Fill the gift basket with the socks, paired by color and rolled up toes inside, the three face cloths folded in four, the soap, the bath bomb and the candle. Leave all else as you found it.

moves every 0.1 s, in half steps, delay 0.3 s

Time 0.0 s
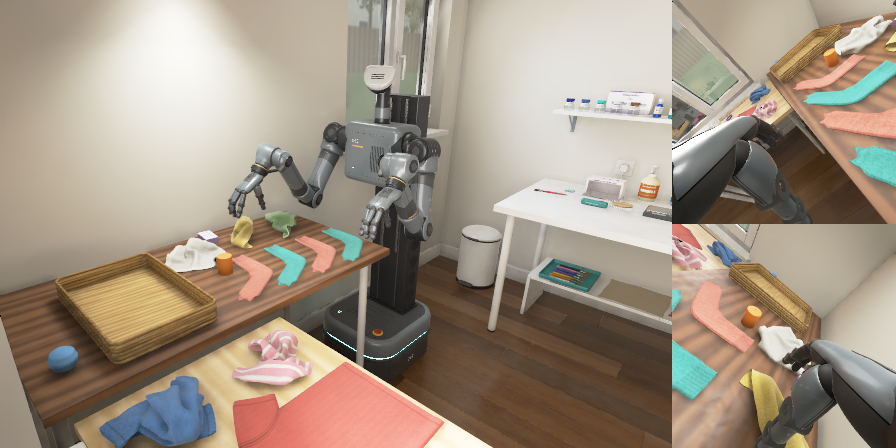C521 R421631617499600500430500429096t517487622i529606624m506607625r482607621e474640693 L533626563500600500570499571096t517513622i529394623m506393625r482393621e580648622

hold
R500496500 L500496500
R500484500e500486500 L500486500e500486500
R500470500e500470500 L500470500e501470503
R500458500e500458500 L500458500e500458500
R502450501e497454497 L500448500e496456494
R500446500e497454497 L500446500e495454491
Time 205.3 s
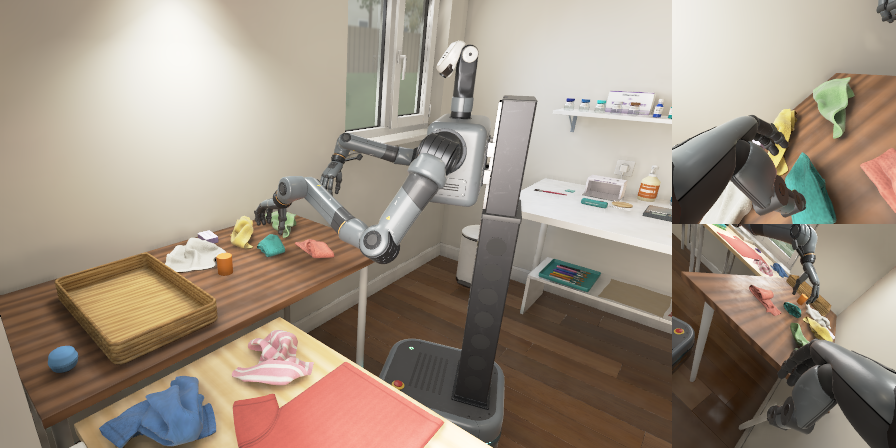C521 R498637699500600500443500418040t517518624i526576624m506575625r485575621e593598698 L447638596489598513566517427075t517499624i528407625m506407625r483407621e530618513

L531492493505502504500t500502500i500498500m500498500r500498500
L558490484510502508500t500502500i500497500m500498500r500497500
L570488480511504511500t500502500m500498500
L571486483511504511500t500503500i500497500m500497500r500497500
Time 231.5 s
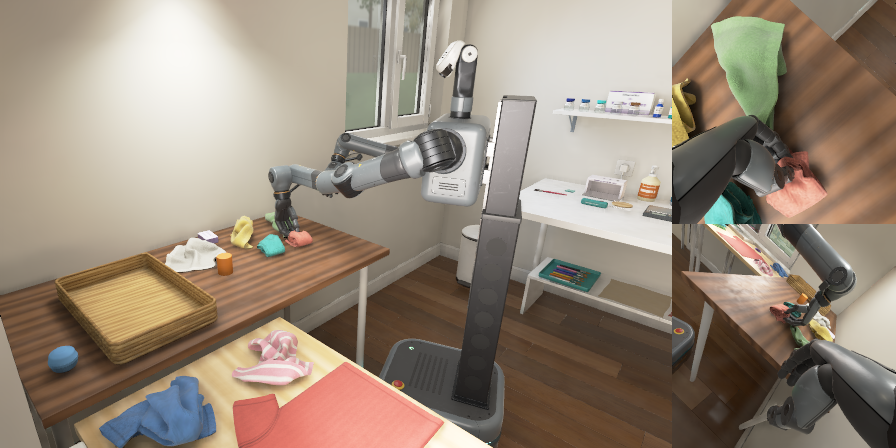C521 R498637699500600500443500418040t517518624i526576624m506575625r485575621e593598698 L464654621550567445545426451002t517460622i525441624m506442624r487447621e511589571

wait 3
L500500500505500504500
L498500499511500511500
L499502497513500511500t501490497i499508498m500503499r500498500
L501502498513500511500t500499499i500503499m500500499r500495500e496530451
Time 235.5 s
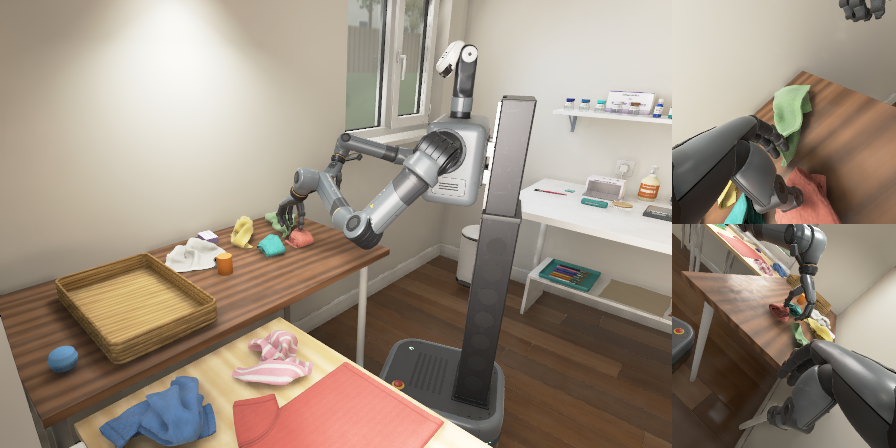C521 R498637700500600500443500418040t517518624i526576624m506575625r485575621e593598698 L463646622504600496567495426056t517490624i527417625m506417625r484417621e521615529

L506478496505500504500
L503486497
hold
hold
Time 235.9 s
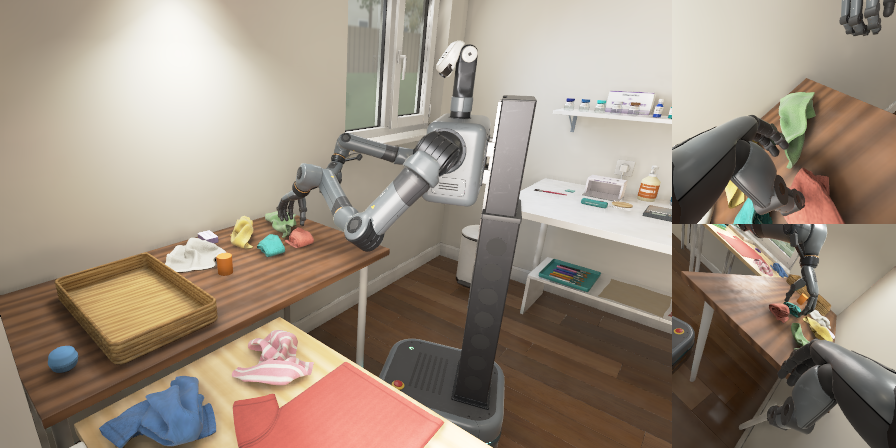C521 R498637700500600500443500418040t517518624i526576624m506575625r485575621e593598698 L464641621501600499567499426064t517494624i527413625m506412625r484412621e521614527

hold
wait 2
R507494492500510500500 L509494499500514500500t500501500i500499500m500499500r500499500
R513488484500522500500 L516488498500528500500t500502500i500497500m500498500r500498500
R517484479500526500500 L519484497499534502500
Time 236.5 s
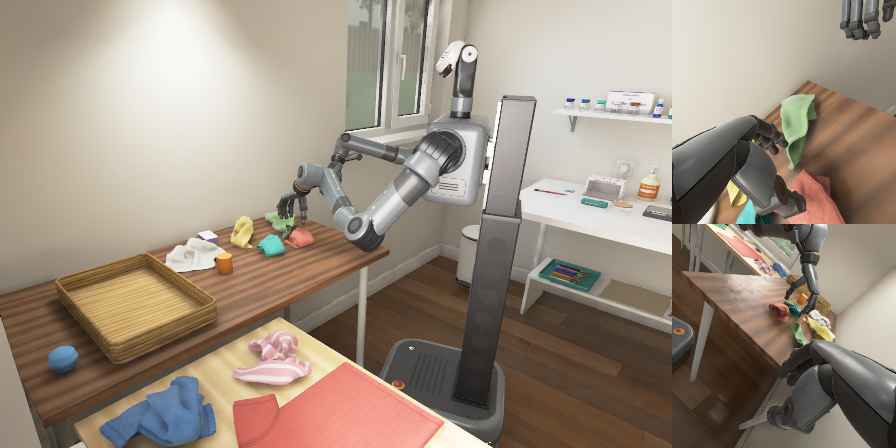C521 R498637700500600500443500418040t517518624i526576624m506575625r485575621e593598698 L464640621500600500567500426069t517496624i527411625m506410625r484410621e521615526

R517484479500524500500 L519484497500534500500t500502500m500498500r500498500
R516486481500524500500 L517484496500534500500i500499500
R516488481500526500500 L517486496500534500500t500502500i500498500m500498500r500498500
R516486481500526500500 L517486496500532500500t500502500
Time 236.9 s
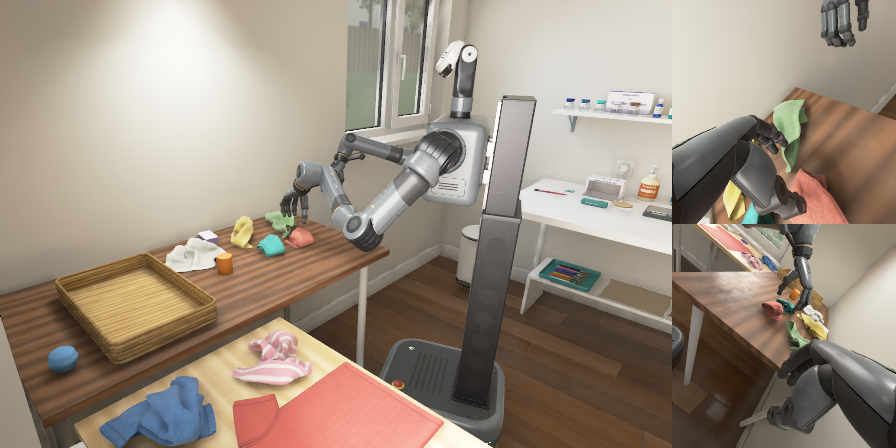C521 R500635697500600500433500426040t517518624i526576624m506575625r485575621e600599698 L467638620500600500554500416072t517497624i528409625m506409625r483409621e520613523

R516486481500524500500 L519484497500532500500t500502500i500498500m500498500r500498500
R516486481498524499500 L519484497500534500500
R516486481499526497500 L519486497501534498500t500502500i500498500m500498500r500498500
R516486481501526498500 L516486498501534498500
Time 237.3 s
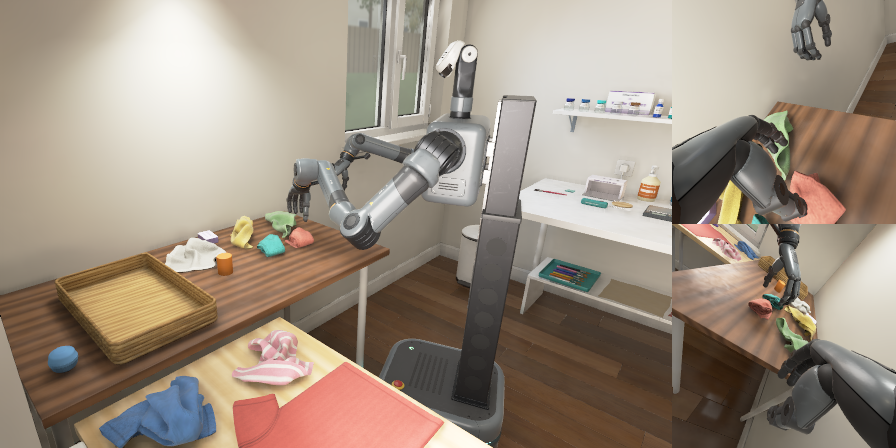C521 R504632692499600500420500440040t517518624i526576624m506575625r485575621e608601698 L470635620499600500531500405076t517500624i528407625m506407625r483407621e517610520

R516486481500524500500 L517486496500534500500t500502500i500498500m500498500r500498500
R516486481500524500500 L519486497500534500500
R516486481500524500500 L519486497498532499500t500502500i500498500m500498500r500498500
R516486481500526500500 L516486498498532499500r500498500
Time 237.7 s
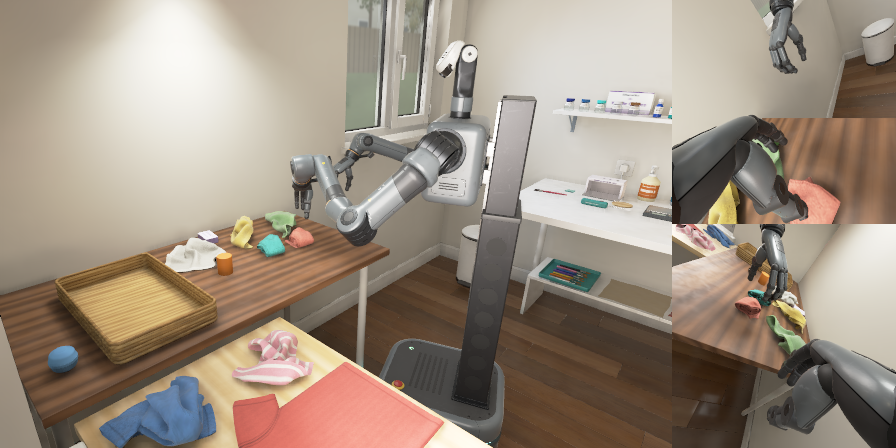C521 R507629688500600500410500456040t517518624i526576624m506575625r485575621e614602697 L474632619500600500506500400080t516502624i528405625m506405625r483405621e514607519

R516486481500526500500 L517486496500534500500t501502500i500498500m500497500r500497500
R516488481501524498500 L519484497500534500500r500498500
R517488479501524498500 L519486497500534500500t500502500i500498500m500498500r500498500
R514486480500524500500 L518486498500532500500
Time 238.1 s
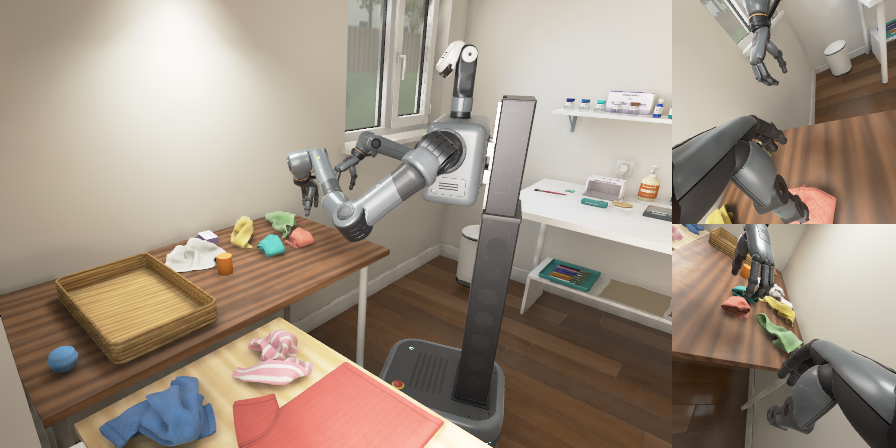C521 R511626684500600500404500474040t517518624i526576624m506575625r485575621e619603695 L478629618500600500481500402085t516504624i528403625m506403625r483403621e512603520

R514486482500524500500 L516486498498530499500t500501500
R509492488 L510490497498520499500
R504498495500504500500
L500500500501500498500
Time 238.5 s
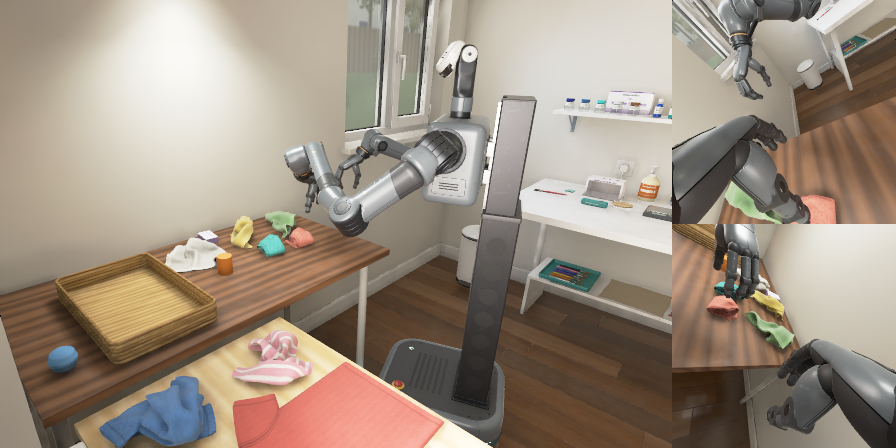C521 R514623680500600500400500492040t517518624i526576624m506575625r485575621e622605694 L482626618499600500457500410089t517506623i528400625m506401625r483400621e509601522

hold
hold
B500500504
B500500511
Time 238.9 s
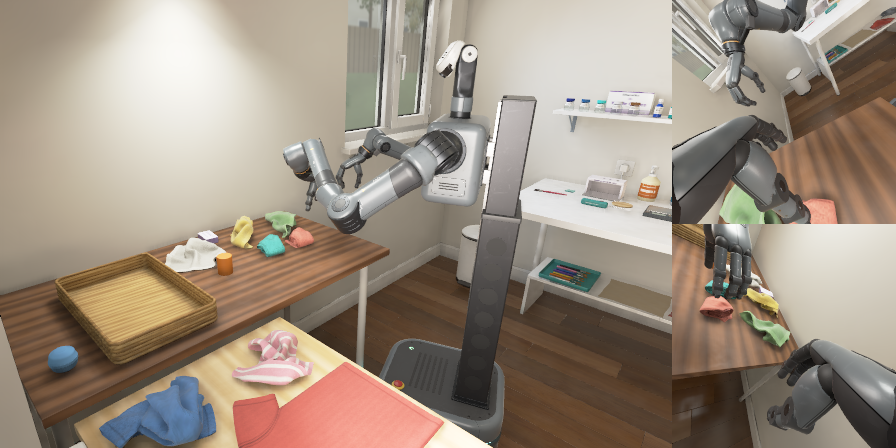C521 R516622678500600500400500499040t517518624i526576624m506575625r485575621e623605693 L483624617500600500449500414090t517507623i528400625m506401625r483400621e508600523

B500500521
B500500530
R499500497 L499500497 B500500537
R499500497 B500500544
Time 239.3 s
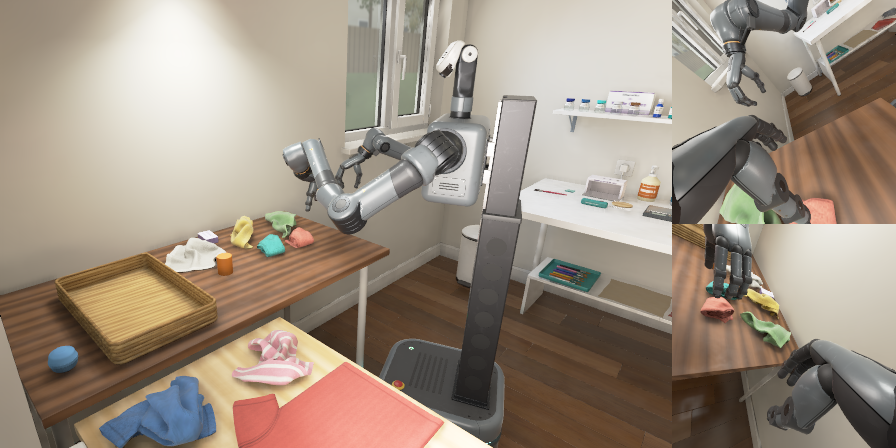C521 R515622677500600500400500497040t517518624i526576624m506575625r485575621e622605693 L483624616500600500450500413090t517507623i528400625m506401625r483400621e509600522

L501500498 B500500551
B500500557
R499498497 B500500563
B500500568
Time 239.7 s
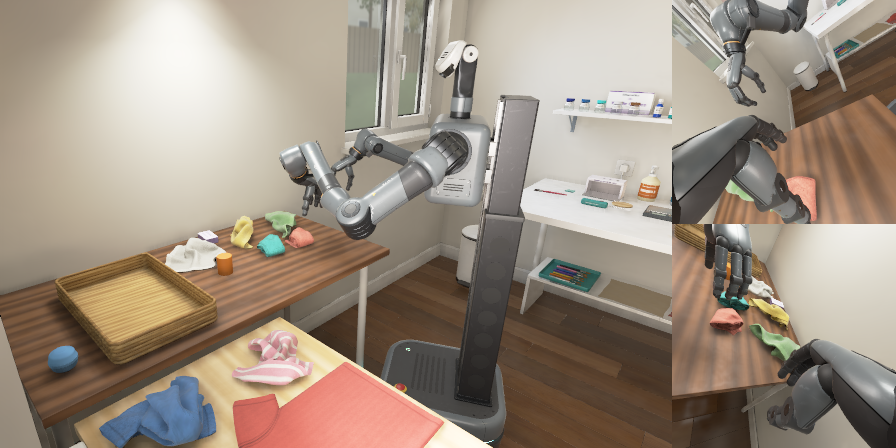C521 R504622667500600500401500487040t517518624i526576624m506575625r485575621e610605694 L480624603500600500459500409090t517507623i528400625m506401625r483400621e515600512

L501500498 B500500573
L501500498 B500500577
B500500580
B500500582
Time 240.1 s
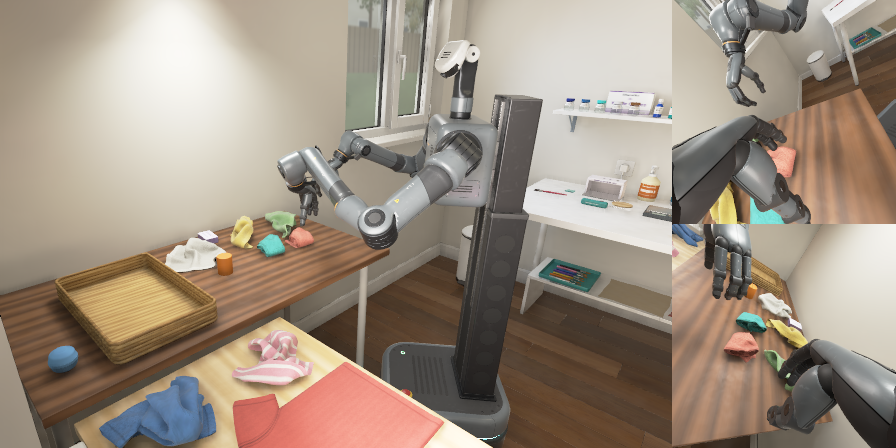C521 R490622646500600500405500469040t517518624i526576624m506575625r485575621e588605693 L478624578500600500477500403090t517507623i528400625m506401625r483400621e529600496

R501500498 B500500583
B500500585
B500500585
B500500584
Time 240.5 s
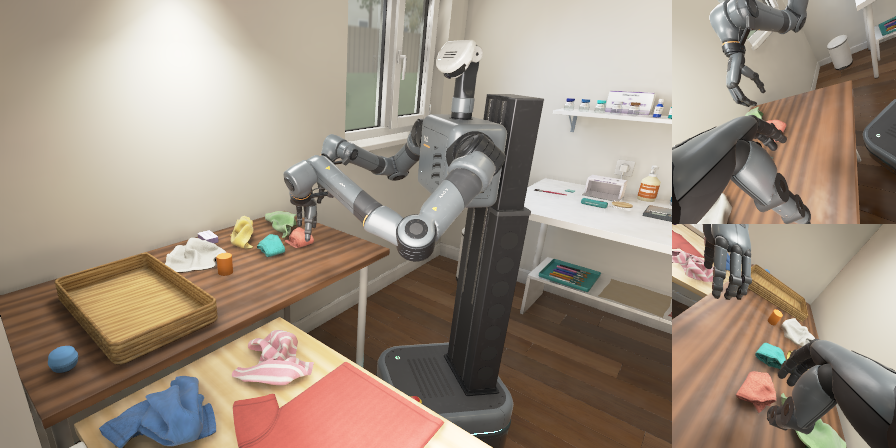C521 R476622613500600500417500445040t517518624i526576624m506575625r485575621e555605682 L482624544500600500503500400090t517507623i528400625m506401625r483400621e557600477

B500500581
B500500577
B500500574
B500500570
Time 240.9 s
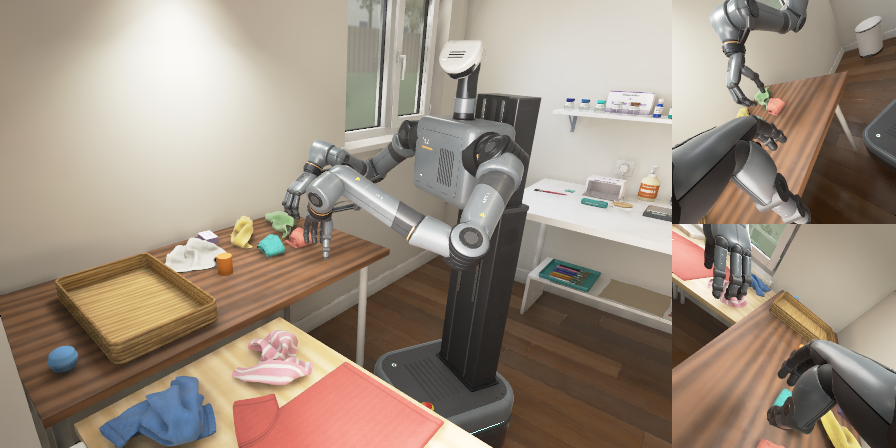C521 R472622579500600500433500426040t517518624i526576624m506575625r485575621e531605666 L495624514500600500528500404090t517507623i528400625m506401625r483400621e584600467

R499500502 B500500565
B500500559
B500500552
B500500545
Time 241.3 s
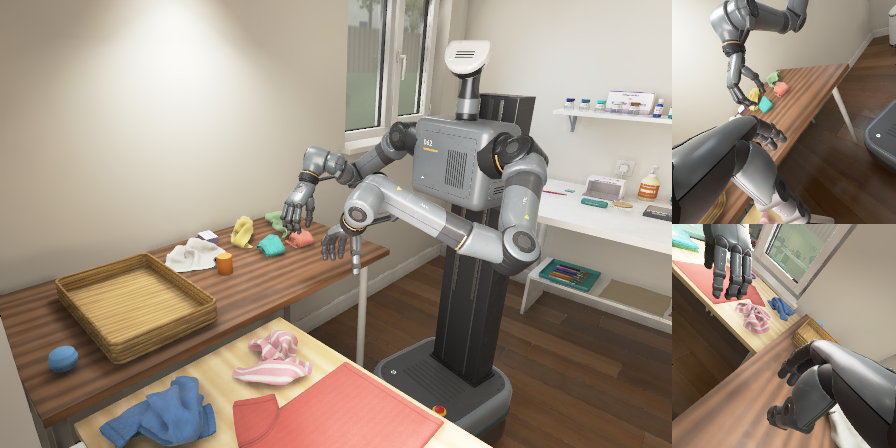C521 R475622552500600500449500414040t517518624i526576624m506575625r485575621e518605652 L510624494500600500546500411090t517507623i528400625m506401625r483400621e603600465

B500500538
R499500502 L499500502 B500500531
B500500522
B500500514
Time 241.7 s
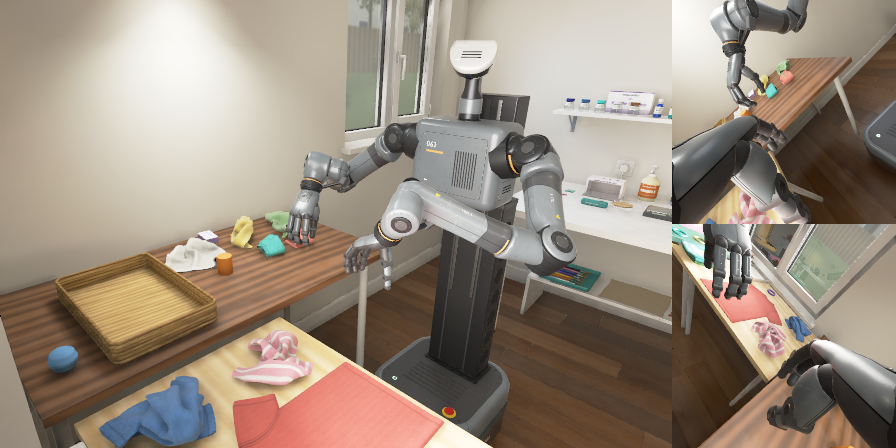C521 R481622530500600500465500406040t517518624i526576624m506575625r485575621e506605634 L526624478500600500561500421090t517507623i528400625m506401625r483400621e624600466

R499500504 L497498503
B505500501
B514500499
B526500499
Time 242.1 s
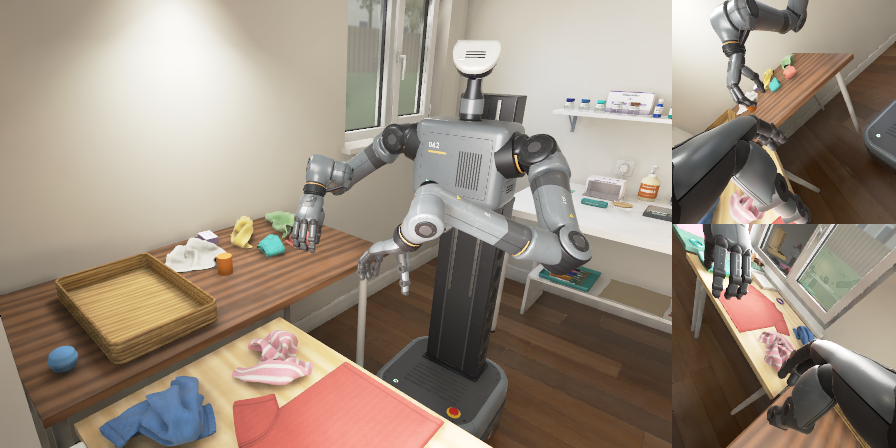C521 R484622522500600500470500404040t517518624i526576624m506575625r485575621e503605629 L532624473500600500566500425090t517507623i528400625m506401625r483400621e629600467

B536500500
B546500500
B554500500
B560500500
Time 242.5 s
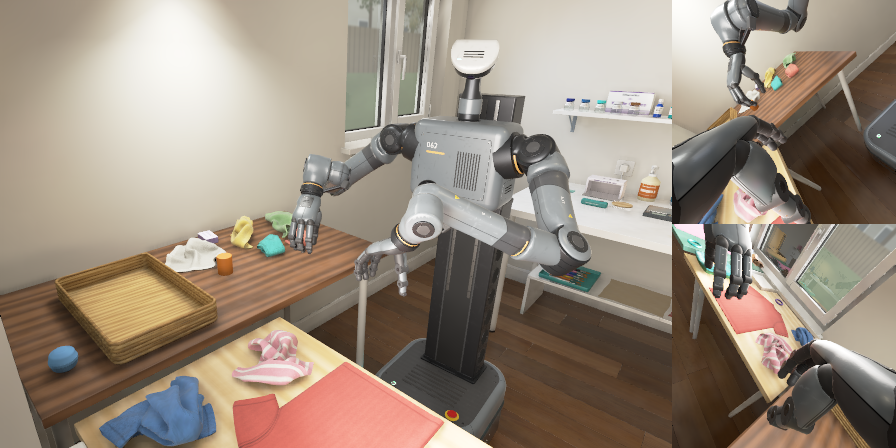C521 R481621519500600499470499405040t517518624i526576624m506575625r485575621e500605625 L529624470500600500566500425090t517507623i528400625m506401625r483400621e626600463

L499502497 B564500500
B566500501
B566500501
B565500501
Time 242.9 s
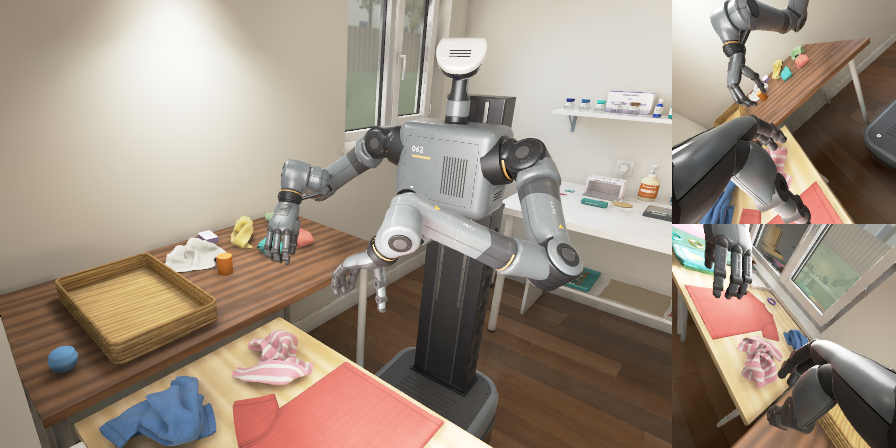C521 R466622501500600499470499405040t517518624i526576624m506575625r485575621e485605608 L514624452500600500566500425090t517507623i528400625m506401625r483400621e611600446

R502498501 B561500500
B556500500
B549500500
B540500500
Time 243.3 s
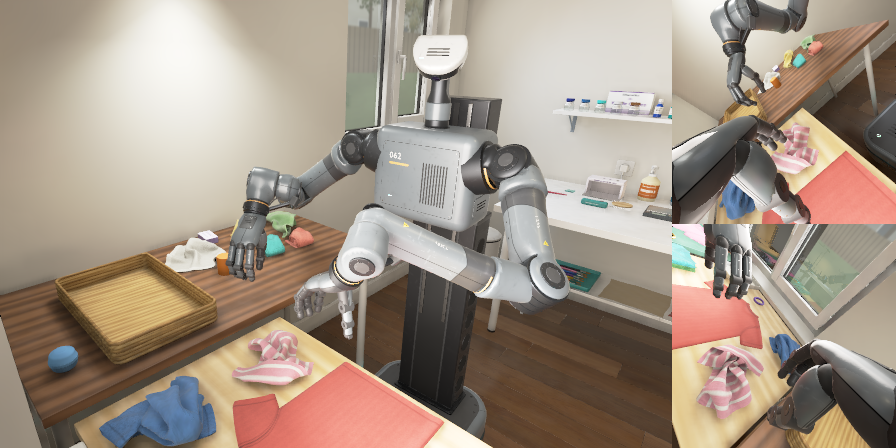C521 R448622479500600500470500404040t517518624i526576624m506575625r485575621e467605586 L495625429500600500566500425090t517507623i528400625m506401625r483400621e593600424

B530500500
B519500500
B508500500
B501500497
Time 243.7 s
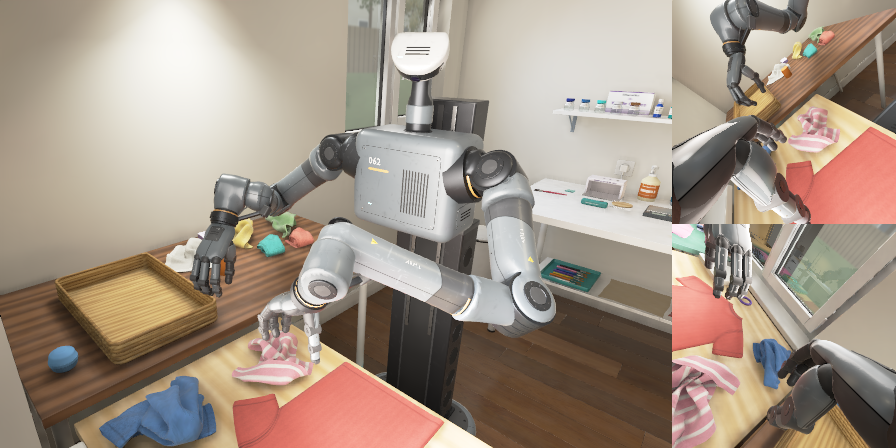C521 R433622462500600500471500404040t517518624i526576624m506575625r485575621e453605569 L481625412500600500566500425090t517507623i528400625m506401625r483400621e579600407

B500500492
B501500484
B501500476
R497502501 B501500469
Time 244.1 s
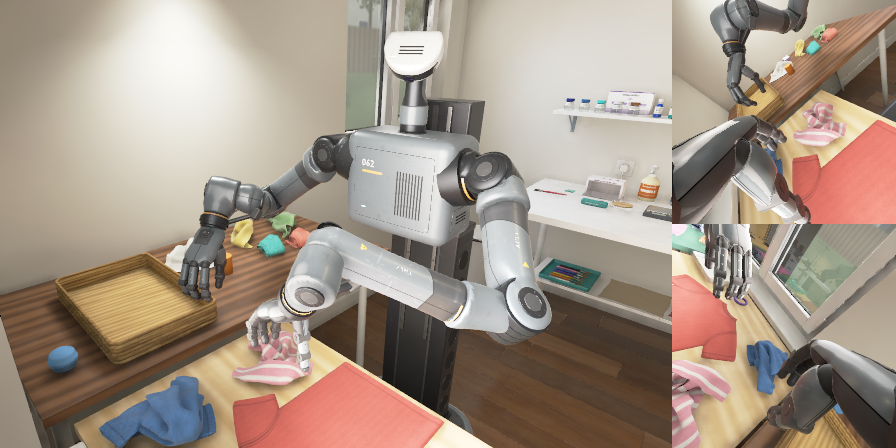C521 R430622458500600500470500404040t517518624i526576624m506575625r485575621e450605565 L478625409500600500566500425090t517507623i528400625m506401625r483400621e575600403

L499498502 B502500463
L500498504 B502500458
B502500452
B502500447
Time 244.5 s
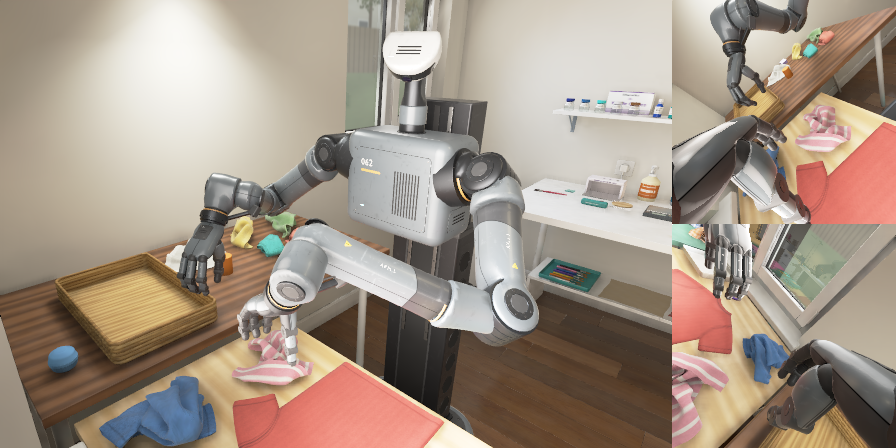C521 R426622468500600500463500407040t517518624i526576624m506575625r485575621e454605575 L470625415500600500560500420090t517507623i528400625m506401625r483400621e565600401

R499500502 B503500442
R499500502500502500500 B503500437
L499498502 B503500432
B503500428
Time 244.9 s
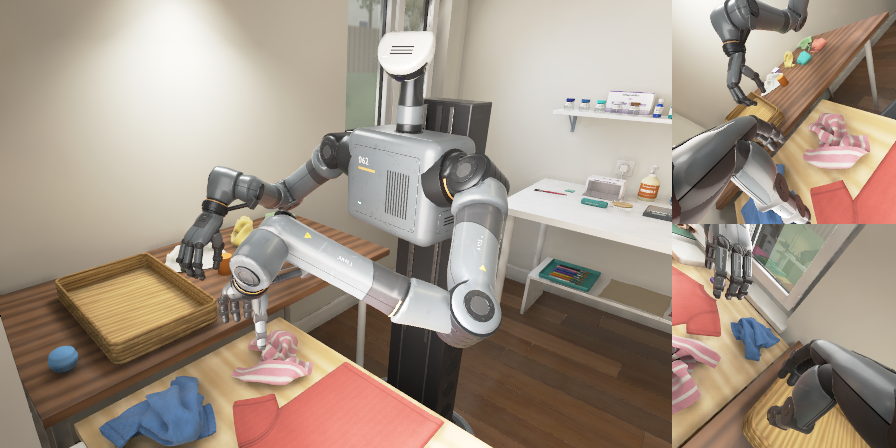C521 R420622487500600500450500414040t517518624i526576624m506575625r485575621e464605589 L455625428500600500547500412090t517507623i528400625m506401625r483400621e546600400

L499500502 B503500425
B503500421
R501498503 B503500418
B504500417
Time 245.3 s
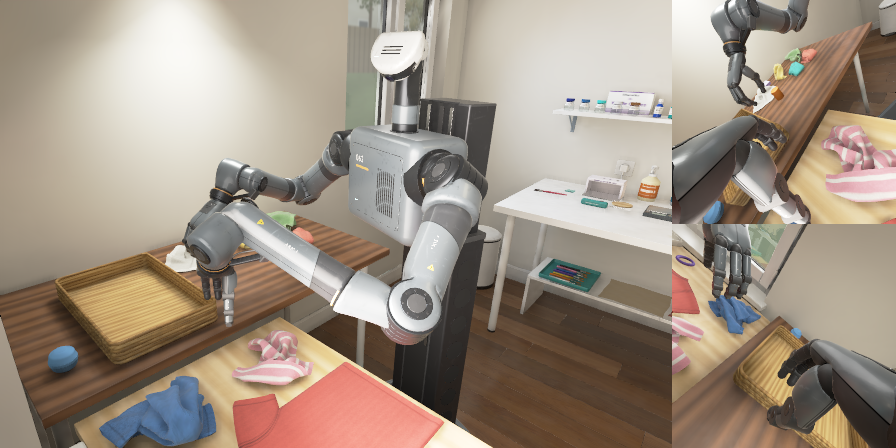C521 R416622514500600500432500426040t517518624i526576624m506575625r485575621e481605605 L439624449500600500528500404090t517507623i528400625m506401625r483400621e521600404

B504500415
B504500414
B503500414
B504500414
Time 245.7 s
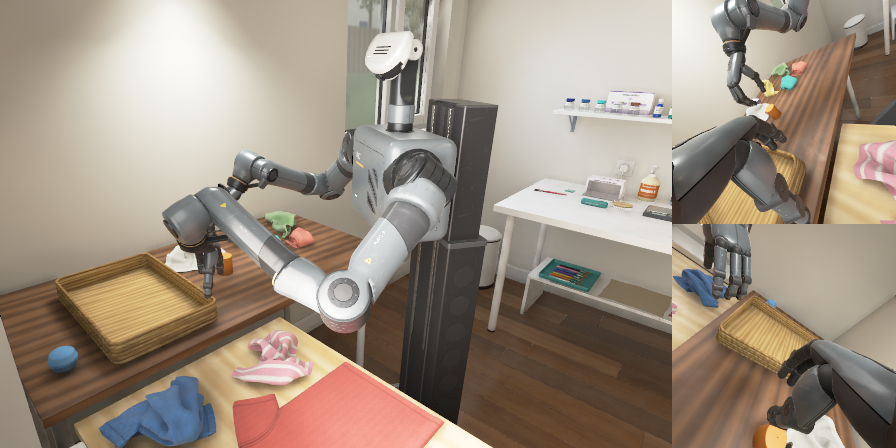C521 R418622542500600500418500442040t517518624i526576624m506575625r485575621e498605616 L426624474500600500507500400090t517507623i528400625m506401625r483400621e500600411

B504500415
B504500415
B503500417
B503500419
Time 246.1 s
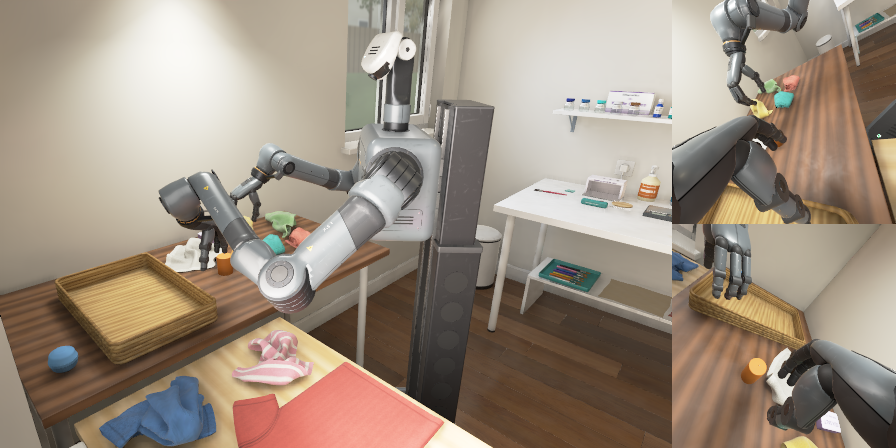C521 R428622575500600500406500465040t517518624i526576624m506575625r485575621e524605625 L419624507500600500482500402090t517507623i528400625m506401625r483400621e474600426

B503500424
R501500498 B504500427
B504500431
B503500435
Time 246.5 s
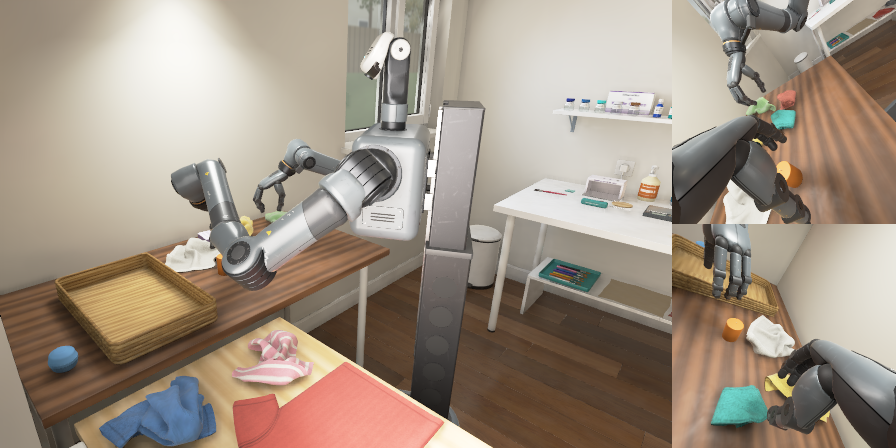C521 R446622603500600500401500489040t517518624i526576624m506575625r485575621e552605628 L420624539500600500458500409090t517507623i528400625m506401625r483400621e454600447

B502500439
L501498498 B502500445
B503500451
R496500499 B502500457
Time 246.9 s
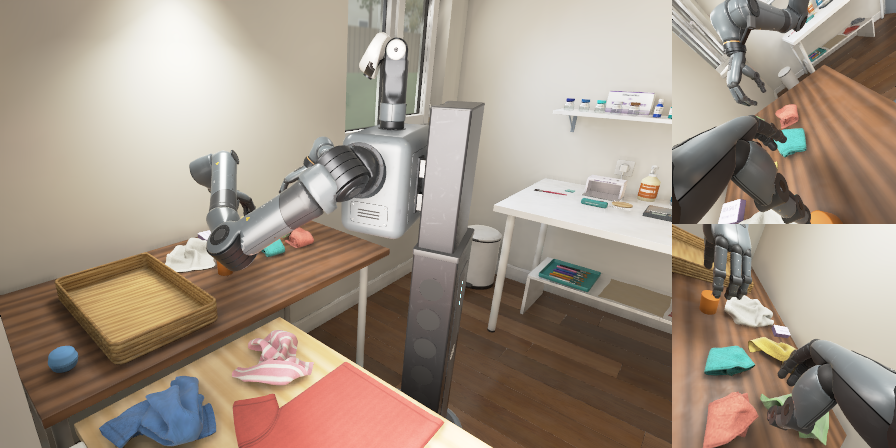C521 R468622624500600500401500512040t517518624i526576624m506575625r485575621e579605624 L428625568500600500438500421090t517507623i528400625m506401625r483400621e439600474

B502500463
B502500470
L501500498 B501500476
L499500497 B500500483
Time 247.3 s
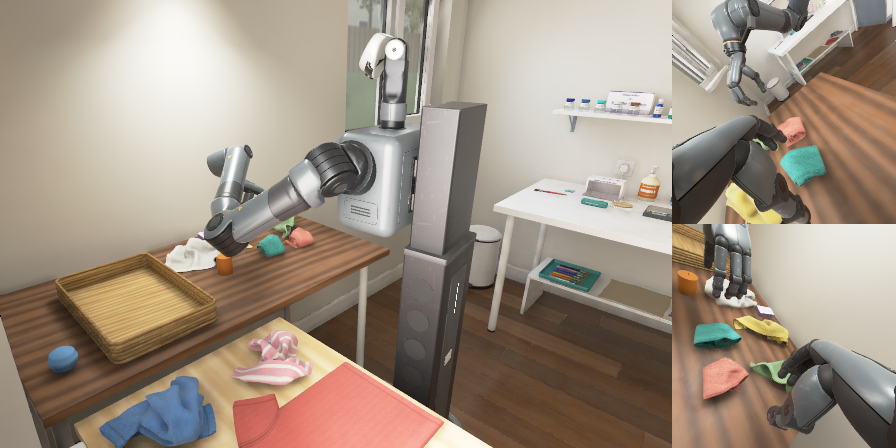C521 R482622634500600500403500525040t517518624i526576624m506575625r485575621e590605620 L435624583500600500429500430090t517507623i528400625m506401625r483400621e435600486

R499498497500498500500 B501500489
hold
hold
hold
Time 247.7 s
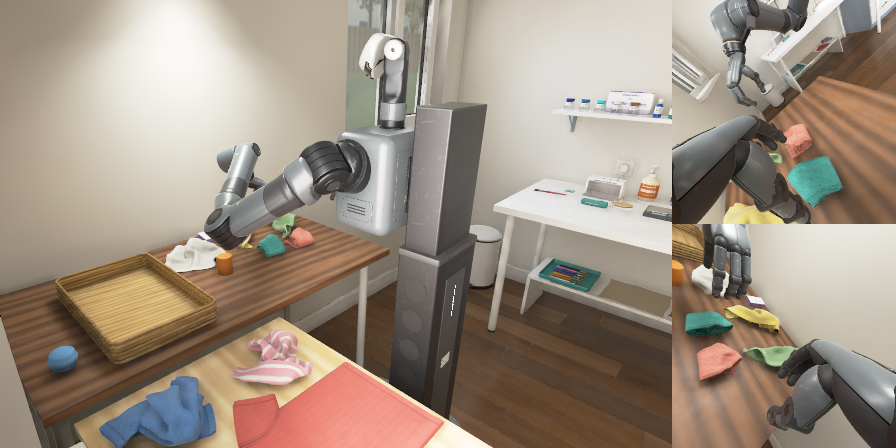C521 R492622638500600500405500533040t517518624i526576624m506575625r485575621e598605616 L441624592500600500423500436090t517507623i528400625m506401625r483400621e432600495

hold
L504528500i500499500m500499500r500499500
L506558500500502500500t500501500m500498500r500498500
L506570500i500499500
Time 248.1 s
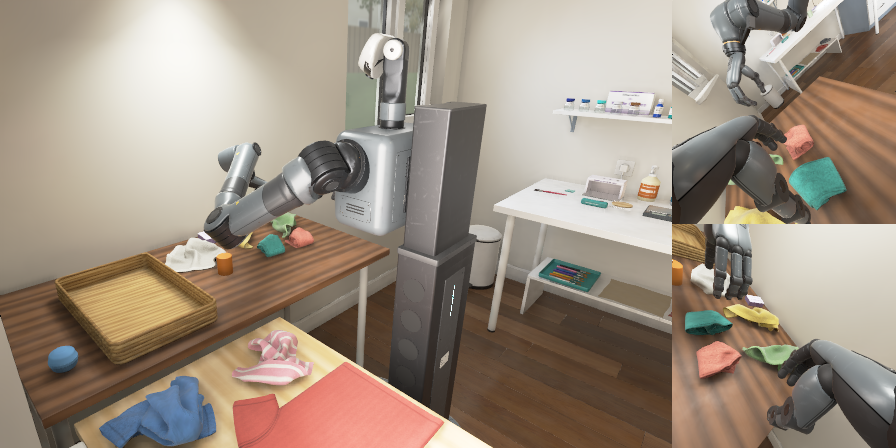C521 R492622639500600500405500532040t517518624i526576624m506575625r485575621e598605616 L441624593500600500423500436090t517507623i528400625m506401625r483400621e432600495

L504568500t500501500i500499500m500498500
L507568498500502500500t500501500
L507566498
L504554500502502501500
